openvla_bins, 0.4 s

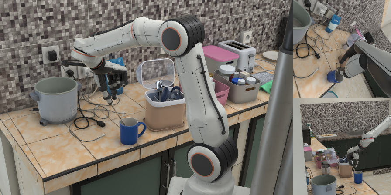R -144 0 1442, 16 89 44, 36 -46 81, 6, tips 22 46 177, 22 86 178, 9 62 100, -14 57 90, -31 56 80. Camera 836, 3 -90 -44

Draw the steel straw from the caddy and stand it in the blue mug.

128 124 125 128 128 128 33 128 120 128 127 136 128 128 128 131 127 128 130 129 128 130
